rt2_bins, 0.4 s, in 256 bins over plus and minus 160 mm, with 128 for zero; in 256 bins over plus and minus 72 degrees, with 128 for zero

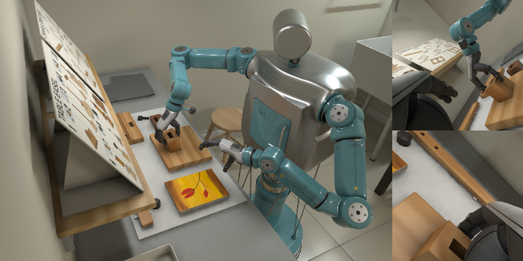R 457 -234 90, -28 4 -96, 95 -13 -28, 46, tips 15 17 124, 21 78 125, 4 78 126. L 419 17 158, 26 -51 -82, -38 73 -57, 96, tips 15 12 123, 21 -106 124, 4 -106 125. Camera 957 651 895, -46 -65 -60, -84 55 5

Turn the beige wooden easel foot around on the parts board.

0 127 128 125 131 127 127 133 125 94 140 128 151 134 128 142 132 128 128 128 128 128 128 0 128 128 128 128 128 128 128 128 128
